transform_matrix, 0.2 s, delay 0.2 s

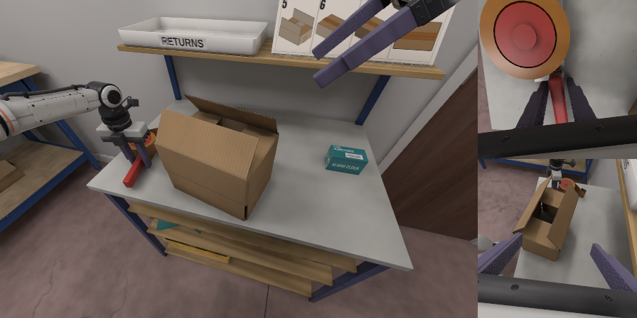R 515 -128 1180, 14 66 -74, 98 -21 0, 128. L 575 372 816, -1 0 -100, 2 -100 0, 36. Base. Head 3 46. Camera 151 4 1296, 70 4 -72, 5 -100 0
right matrix: 0.153 0.978 0.139 0.515 0.725 -0.206 0.657 -0.128 0.672 0.000 -0.741 1.180; gripper: 0.128
left matrix: 1.000 0.021 -0.006 0.575 0.021 -1.000 0.001 0.372 -0.006 -0.001 -1.000 0.816; gripper: 0.036
base: 0.000 0.000 0.000
head: 0.051 0.798

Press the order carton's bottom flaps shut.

left matrix: 1.000 0.022 -0.005 0.575 0.022 -1.000 0.000 0.372 -0.005 -0.001 -1.000 0.816; gripper: 0.000
